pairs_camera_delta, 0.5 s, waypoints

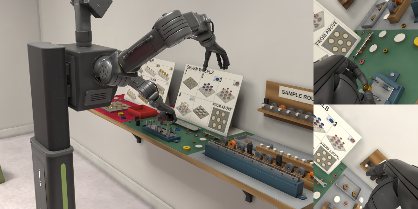R 233 -150 1573, -1 96 27, 80 -15 57, 81, tips 13 -10 103, 18 89 104, 3 90 105, -11 90 102, -24 88 86. L 53 99 1795, 0 97 26, -97 6 -23, 5, tips 15 -26 90, 16 -49 91, 6 -38 55, -8 -35 50, -18 -34 46. Base. Camera 640, 1 -96 -27

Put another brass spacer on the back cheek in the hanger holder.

R: position x=+0 y=+0 z=+0 | L: position x=-4 y=+2 z=+8 rotation rx=+0.5 ry=-2.6 rz=-0.2 grip=-4 thumb thumb_x=+1 thumb_y=-3 thumb_z=-1 index index_x=+0 index_y=+3 index_z=-1 middle middle_x=+0 middle_y=+0 middle_z=+0 ring ring_x=+0 ring_y=+0 ring_z=+0 little little_x=+0 little_y=+0 little_z=+0 | base forward=+0 left=+0 turn_left=+0.0
